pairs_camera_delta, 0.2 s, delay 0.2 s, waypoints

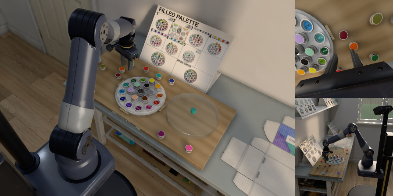R -102 -161 1157, -6 65 76, -71 -56 42, 38. Base. Camera 867, 6 -64 -76

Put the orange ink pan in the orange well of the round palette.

position x=-26 y=-10 z=+16 rotation rx=+0.1 ry=+0.7 rz=+1.0 | base forward=+0 left=+0 turn_left=+0.0
